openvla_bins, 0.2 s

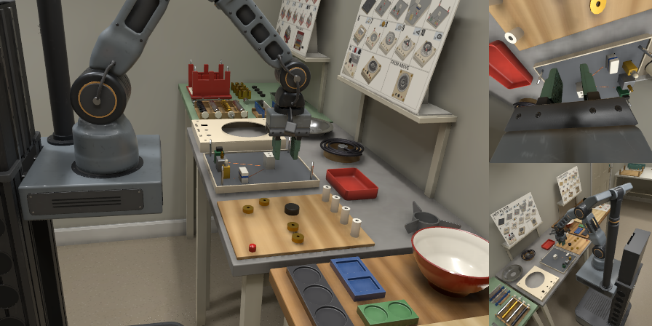R 98 -25 1056, -5 92 40, -99 1 -14, 32. Base. Camera 501, 5 -92 -40

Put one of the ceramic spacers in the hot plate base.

165 134 119 127 136 131 88 128 128 128
